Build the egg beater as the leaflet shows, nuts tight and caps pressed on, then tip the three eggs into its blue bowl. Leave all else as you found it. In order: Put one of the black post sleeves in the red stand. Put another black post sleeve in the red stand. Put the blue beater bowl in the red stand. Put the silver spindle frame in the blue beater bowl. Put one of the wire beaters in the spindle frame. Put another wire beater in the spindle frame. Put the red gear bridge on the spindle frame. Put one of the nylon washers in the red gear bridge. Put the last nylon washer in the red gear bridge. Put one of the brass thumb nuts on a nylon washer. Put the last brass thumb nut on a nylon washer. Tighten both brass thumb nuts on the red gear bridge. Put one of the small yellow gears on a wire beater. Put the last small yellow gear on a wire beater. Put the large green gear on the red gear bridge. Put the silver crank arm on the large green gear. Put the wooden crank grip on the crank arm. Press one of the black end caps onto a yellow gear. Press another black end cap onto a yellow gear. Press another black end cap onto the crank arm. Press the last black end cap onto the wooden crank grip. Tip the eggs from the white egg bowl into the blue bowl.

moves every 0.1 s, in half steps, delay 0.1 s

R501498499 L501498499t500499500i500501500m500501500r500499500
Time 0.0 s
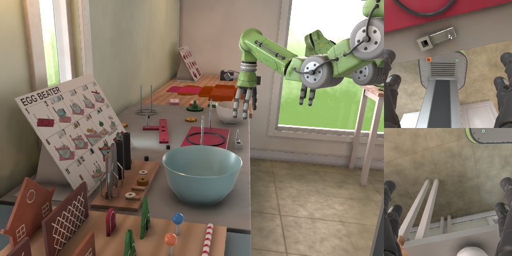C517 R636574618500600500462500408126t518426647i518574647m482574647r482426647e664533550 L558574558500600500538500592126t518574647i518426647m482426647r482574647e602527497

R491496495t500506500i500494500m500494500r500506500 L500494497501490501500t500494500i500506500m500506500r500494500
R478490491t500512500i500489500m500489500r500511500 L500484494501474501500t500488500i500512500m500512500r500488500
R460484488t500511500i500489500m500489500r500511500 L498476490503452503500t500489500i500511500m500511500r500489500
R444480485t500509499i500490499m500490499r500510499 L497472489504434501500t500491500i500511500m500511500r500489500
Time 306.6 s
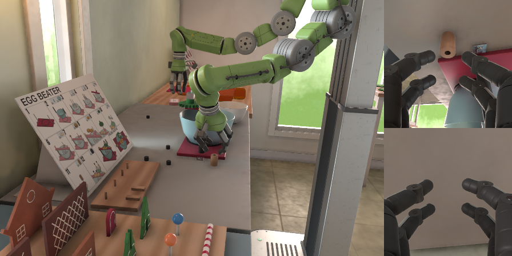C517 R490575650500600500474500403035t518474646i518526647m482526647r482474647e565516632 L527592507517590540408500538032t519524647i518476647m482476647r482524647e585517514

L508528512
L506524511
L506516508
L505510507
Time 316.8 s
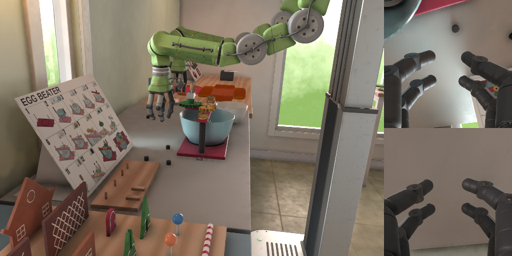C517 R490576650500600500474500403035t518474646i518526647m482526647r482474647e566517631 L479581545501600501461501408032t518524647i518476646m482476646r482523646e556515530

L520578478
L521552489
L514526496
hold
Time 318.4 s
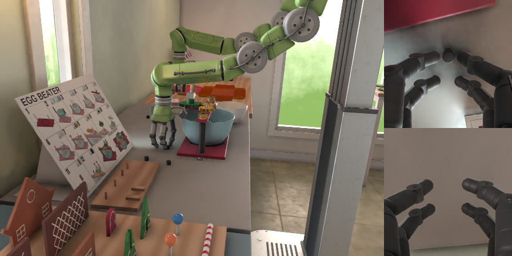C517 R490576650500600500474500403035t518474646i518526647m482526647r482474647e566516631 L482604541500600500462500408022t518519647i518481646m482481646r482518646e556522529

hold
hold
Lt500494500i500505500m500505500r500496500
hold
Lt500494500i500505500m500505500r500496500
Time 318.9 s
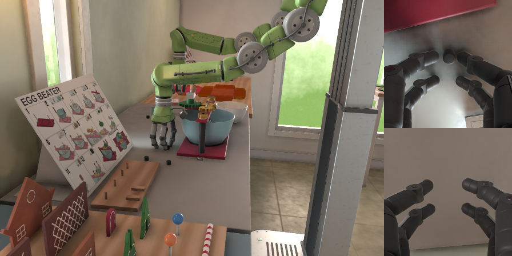C517 R490575650500600500474500403035t518474646i518526647m482526647r482474647e566516631 L482604541500600500462500408019t518517647i518482647m482482647r482518646e556522529

Lt500494500i500505500m500505500r500496500
Lt500499500i500501500m500505500r500496500
Lm500505500r500496500
Lm500505500r500496500
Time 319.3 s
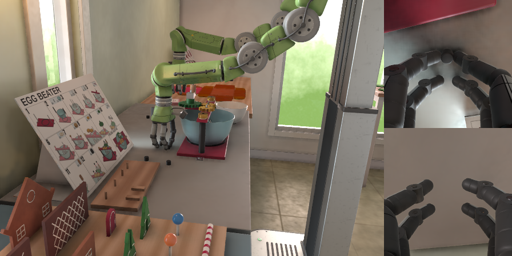C517 R490575650500600500474500403035t518474646i518526647m482526647r482474647e566516631 L482604541500600500462500408014t518513647i518484647m482488647r482513646e556522529

Lm500505500r500496500
Lm500505500r500495500
Lr500495500
Lr500495500
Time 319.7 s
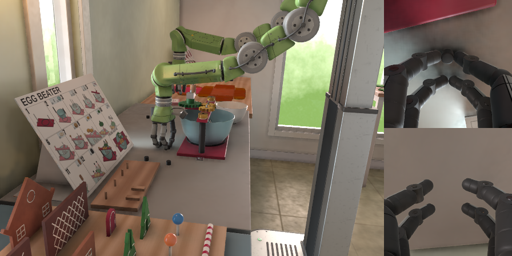C517 R490575650500600500474500403035t518474646i518526647m482526647r482474647e566516631 L482604541500600500462500408014t518514647i518484647m482494647r482509647e556522529

Lt500495498i500506498m500505498r500496498
Lt500490496i500513495m500512494r500489494
Lt500486493i500520491m500519489r500483490
L503490500t500486493i500521490m500520489r500482490
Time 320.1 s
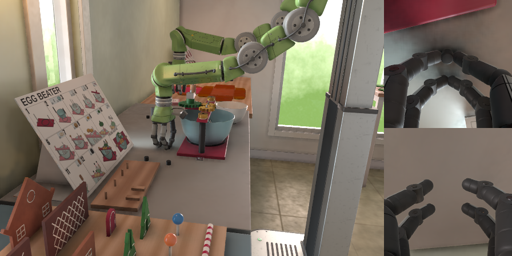C517 R490576650500600500474500403035t518474646i518526647m482526647r482474647e566516631 L482604541500600500462500408011t518512646i518485647m482495646r482506646e556522529

L503474500t500486494i500521491
L499460499t500487495
L491452495
L491442489
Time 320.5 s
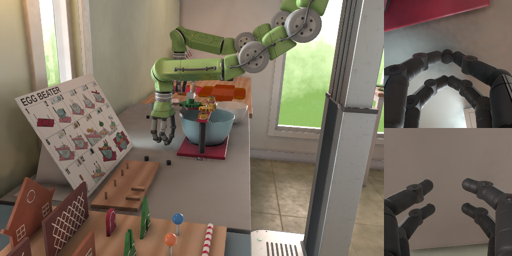C517 R490575650500600500474500403035t518474646i518526647m482526647r482474647e566516631 L482599541500600500462500408010t518512646i518486646m482495646r482506646e557521529

L494420489
L509404492500502500500
L537398498500508500500
L561404509499514499500
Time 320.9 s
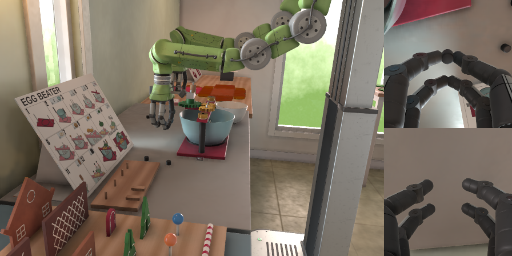C517 R490576650500600500474500403035t518474646i518526647m482526647r482474647e566516631 L482582539499600500461500408010t518512647i518486646m482495646r482506646e558519528

L578414521499518499500
L587426532500522497500
L592440542500522497500
L591452549500520497500
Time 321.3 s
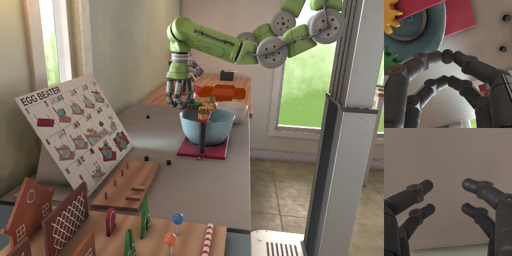C517 R491575650500600500474500403035t518474646i518526647m482526647r482474647e566516631 L498565544499600500449499414010t518512647i518486646m482495646r482506646e571517528

L587464553500518497500
L576474550500514497500
L559484539500510497500
L537492525500506497500
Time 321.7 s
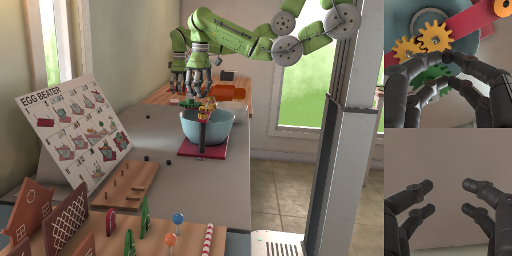C517 R490575650500600500474500403035t518474646i518526647m482526647r482474647e565516632 L514558554499600500439499421010t518512647i518486646m482495646r482506646e584515528

L516498512
hold
Le503488500
hold
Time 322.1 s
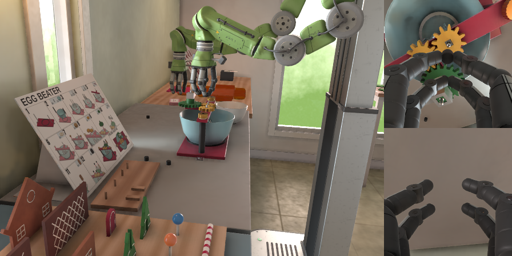C517 R490576650500600500474500403035t518474646i518526647m482526647r482474647e565516632 L517557557500600500438500422010t518512647i518486646m482495646r482506646e586515528

hold
hold
L505518497e505504497
L507538493
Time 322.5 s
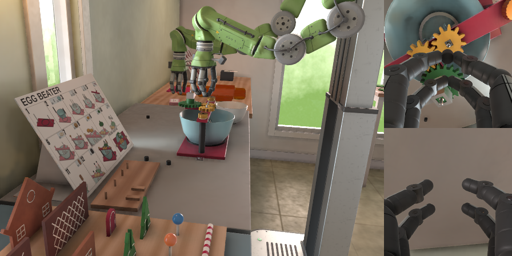C517 R490575650500600500474500403035t518474646i518526647m482526647r482474647e565516632 L517557557500600500438500422010t518512647i518486646m482495646r482506646e586514528

L507536493
L503522497
L503512500
L503510500
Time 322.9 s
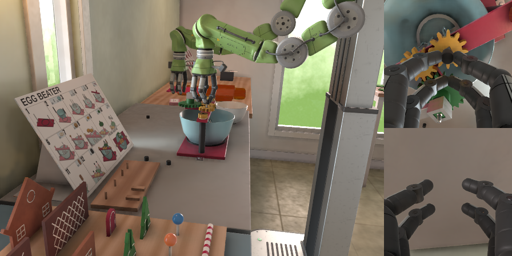C517 R490575650500600500474500403035t518474646i518526647m482526647r482474647e565516632 L518564556500600500438500422010t518512647i518486646m482495646r482506646e588517527

L501508499
L501506499
hold
hold
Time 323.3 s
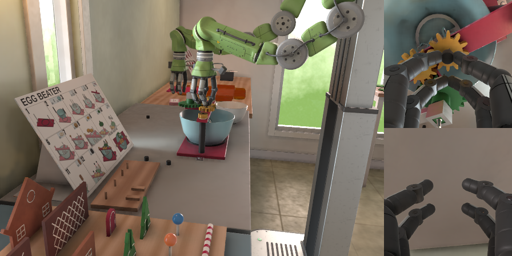C517 R490575650500600500474500403035t518474646i518526647m482526647r482474647e565516632 L518566556500600500438500422010t518512647i518486646m482495646r482506646e588518527

hold
L503502500t500493497i500510496m500510495r500491496
L503506500t500501500i500501500m500501500r500499500
Li500499500m500499500r500501500
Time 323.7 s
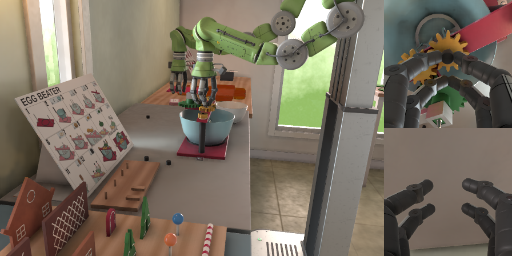C517 R490575650500600500474500403035t518474646i518526647m482526647r482474647e565516632 L518566556500600500438500422011t518512647i518486646m482495646r482506646e588518527

Lt500501500i500498500m500499500r500501500
Lt500502500i500498500m500498500r500502500
Lt500502500i500497500m500498500r500502500
Lt500507500i500494500m500489500r500510500
Lt500504500i500496500m500489500
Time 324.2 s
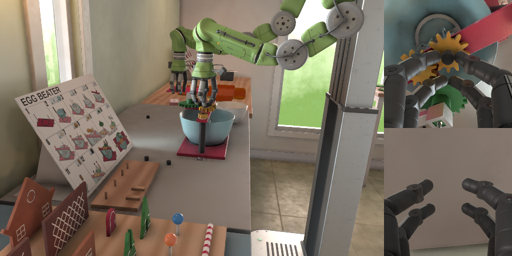C517 R490576650500600500474500403035t518474646i518526647m482526647r482474647e565516632 L518567556500600500438500422017t518515647i518483647m482492647r482509646e588518527

Li500498500m500490500r500508500
L501496499t500495499i500503500m500504500r500497500
L503484500t500494499i500505500m500505500r500496500
L501472501t500494500i500505500
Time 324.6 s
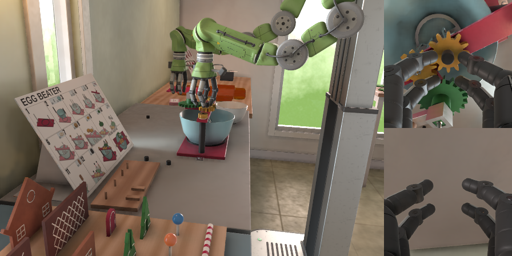C517 R490575650500600500474500403035t518474646i518526647m482526647r482474647e565516632 L518567556500600500438500422023t518518647i518480647m482483647r482517646e588518527

L501476501t500496500i500505500m500505500r500496500
Lt500496500i500505500m500505500r500496500
Lt500495500i500505500m500505500r500496500
L501500499i500505500m500505500r500496500
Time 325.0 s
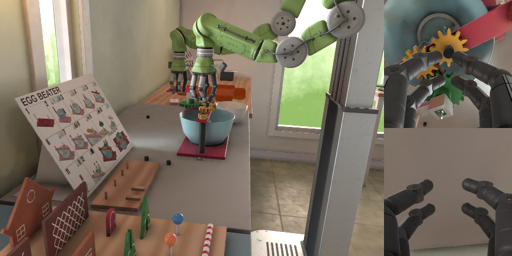C517 R490575650500600500474500403035t518474646i518526647m482526647r482474647e565516632 L518563556500600500438500422010t518512646i518486647m482490647r482512646e587516527

L501504499t500496500i500505500m500505500r500496500
L501506499t500495500i500505500r500496500
L501508499i500505500r500495500
L503512500t500498499i500504498m500505498r500496498
